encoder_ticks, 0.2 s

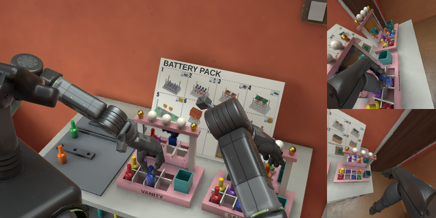R joints 106 63 -73 117 -107 98 -116, 459 -292 343, -1 0 -100, 96 -26 0, 96, tips 15 -12 123, 21 106 124, 4 106 125, -13 107 122, -28 104 102. L joints 96 38 -111 111 57 -41 52, 467 55 96, -3 -5 -100, -78 62 -1, 5, tips 14 -35 125, 24 -54 126, 6 -57 125, -10 -43 56, -22 -41 51. Torso joints 264. Camera -201 -626 1039, 59 55 -59, 68 -73 -1
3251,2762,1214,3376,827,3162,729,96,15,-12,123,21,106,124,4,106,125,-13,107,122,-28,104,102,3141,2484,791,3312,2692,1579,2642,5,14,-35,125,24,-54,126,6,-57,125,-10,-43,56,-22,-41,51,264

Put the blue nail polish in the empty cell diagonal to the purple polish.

3245,2763,1211,3378,824,3158,731,96,15,-12,123,21,106,124,4,106,125,-13,107,122,-28,104,102,3109,2477,783,3296,2652,1597,2659,0,15,-35,125,24,-53,126,6,-56,125,-10,-43,56,-21,-41,51,267
